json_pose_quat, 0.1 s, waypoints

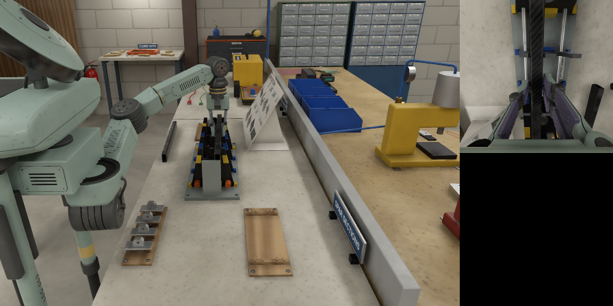R 507 537 164, 0 -1 -100, -100 -1 0, 25. Base. Camera 554 -732 643, 0 91 -41, 100 0 -1
{"arm": {"position": [0.507, 0.537, 0.164], "rotation": [0.004, 0.710, -0.704, 0.001], "gripper": 0.025}, "base": [0.000, 0.000, 0.000]}

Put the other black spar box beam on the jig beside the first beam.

{"arm": {"position": [0.507, 0.537, 0.175], "rotation": [0.000, 0.713, -0.701, 0.003]}}
